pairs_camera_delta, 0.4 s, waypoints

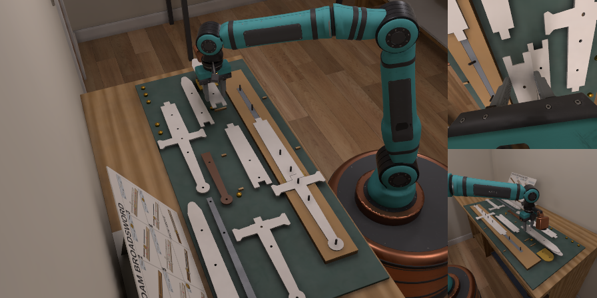R -30 -184 1714, 5 71 70, -94 27 -20, 47. Base. Camera 1167, -5 -71 -70

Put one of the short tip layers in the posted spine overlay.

position x=+110 y=+13 z=-16 rotation rx=+0.0 ry=+0.1 rz=-0.2 grip=-9 | base forward=+0 left=+0 turn_left=+0.0
